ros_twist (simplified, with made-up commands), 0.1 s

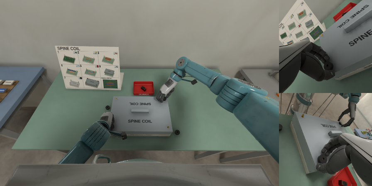R 482 -151 103, 0 0 -100, -55 84 0, 34, tips 15 23 124, 23 72 125, 7 71 125. L 309 144 103, 0 0 -100, -98 -19 0, 34, tips 16 -22 124, 24 -71 126, 6 -71 126. Base. Head 0 53. Camera 101 0 668, 60 0 -80, 0 -100 0

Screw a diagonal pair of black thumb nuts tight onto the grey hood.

right_twist: {linear: {x: 0.000, y: 0.000, z: 0.000}, angular: {x: 0.00, y: 0.00, z: 0.00}}
right_gripper: {position: 0.028}
right_thumb: {thumb_x: -0.001, thumb_y: 0.044, thumb_z: 0.000}
right_index: {index_x: -0.005, index_y: -0.052, index_z: 0.007}
right_middle: {middle_x: 0.000, middle_y: -0.056, middle_z: 0.000}
left_twist: {linear: {x: 0.000, y: 0.000, z: 0.000}, angular: {x: 0.00, y: 0.00, z: 0.00}}
left_gripper: {position: 0.026}
left_thumb: {thumb_x: -0.001, thumb_y: -0.068, thumb_z: 0.000}
left_index: {index_x: 0.000, index_y: 0.060, index_z: 0.000}
left_middle: {middle_x: 0.000, middle_y: 0.059, middle_z: 0.000}
cmd_vel: {linear: {x: 0.000, y: 0.000}, angular: {z: 0.00}}
head: {pan: 0.00, tilt: 0.00}
